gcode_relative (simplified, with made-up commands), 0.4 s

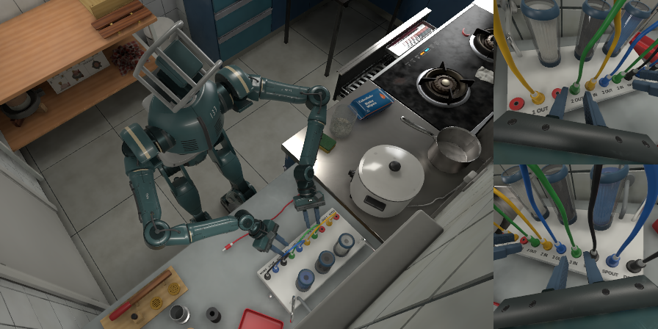R 589 -3 97, 66 33 -67, 46 -89 1, 29. L 591 152 96, 67 -31 -67, -44 -90 -2, 29. Base. Camera 839 -303 1424, -41 28 -87, 63 78 -5

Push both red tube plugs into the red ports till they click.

T1 G91 G1 X-25.8 Y-17.8 Z27.9 A-10.5 B7.4 C6.4 S29.5
T2 G91 G1 X-22.2 Y12.3 Z25.0 A9.6 B7.1 C-6.5 S29.5
